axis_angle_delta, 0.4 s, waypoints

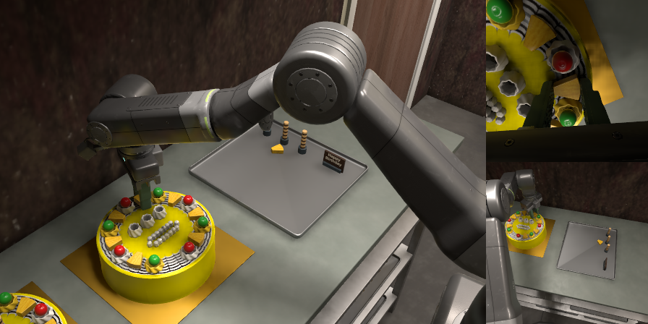R 742 72 94, 0 0 -100, 86 -51 0, 28. Base. Camera 206 617 813, 38 -67 -64, -85 -52 3

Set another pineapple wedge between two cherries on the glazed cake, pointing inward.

position: 0.0 0.1 -0.1; rotation: 0.10 -0.99 -0.03 0.1; gripper: 3.4
